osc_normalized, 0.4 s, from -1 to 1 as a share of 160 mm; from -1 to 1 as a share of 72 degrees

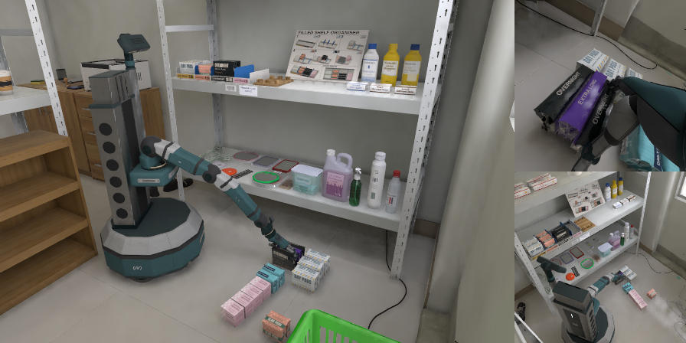R 744 -99 89, 8 27 -96, 84 -54 -8, 96, tips 15 -36 106, 22 130 106, 4 132 108. Base. Camera 683 -1653 1253, -4 92 -40, 100 4 -1

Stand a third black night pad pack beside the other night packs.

[-0.262, 0.170, -0.017, 0.017, -0.014, -0.008, -1.00, 0.000, 0.000, 0.000, -0.002, -0.006, 0.000, 0.000, -0.007, 0.005, 0.000, 0.000, 0.000]
